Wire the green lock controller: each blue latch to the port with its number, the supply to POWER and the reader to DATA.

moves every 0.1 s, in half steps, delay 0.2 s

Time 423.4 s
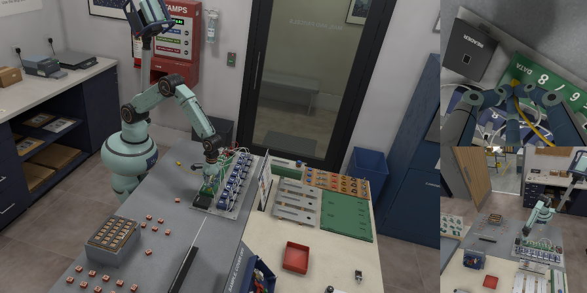C531 R510767585500600500528500596004t500490646i509504645m491504645e456654629

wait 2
R499516498i500504503m500505503
R500500500500500500500t500493500i507508504m493509504
R500498500t500489500i513511503m488512503
Ri514510502m487511502
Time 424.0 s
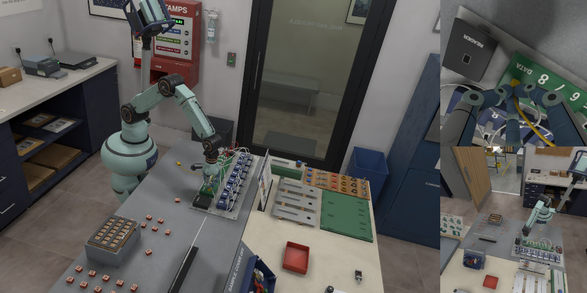C531 R510767585500600500529500596004t500490646i508504646m491504646e456654629

Ri507503499m494502499
Ri501498498m499497498
R500500500i498497498m502496498
R500498500i498498499
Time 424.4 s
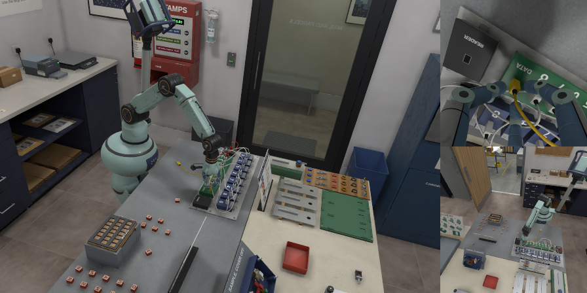C531 R510767585501600500529500596031t500480646i521514648m480515649e456653629

R500484500
R500464500i499499500
R498432501498506504500m500499500
R498408504498516510500
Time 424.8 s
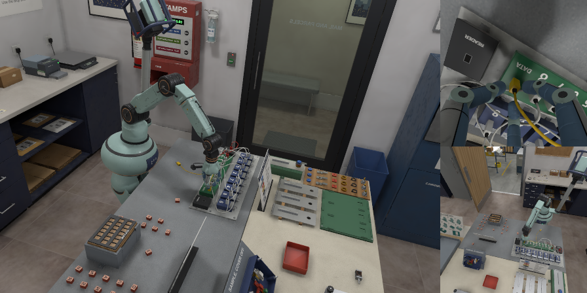C531 R510764585501600500529500596027t500479646i518511647m482511647e454652630

R490410519498532520500
R478426533496546529500
R468460550494552536500
R460490564494554536500
